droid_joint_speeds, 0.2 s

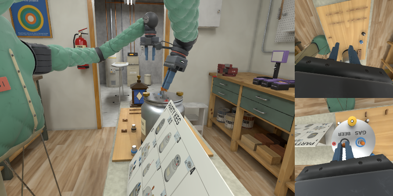R joints 116 7 -112 91 -45 85 56, 659 167 1052, -35 -10 -93, -26 97 0, 11. L joints 84 80 -59 116 100 -113 -67, 592 525 1145, -1 0 -100, 97 -26 0, 30. Torso joints 603. Base. Camera 598 -499 1189, -2 96 -27, 100 2 1

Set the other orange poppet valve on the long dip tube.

[-0.03, 0.00, -0.02, 0.02, -0.03, -0.04, 0.01, 1.00, 0.00, 0.00, 0.00, 0.00, 0.00, 0.00, 0.00, 0.73, 0.000, 0.000, 0.000, 0.00]
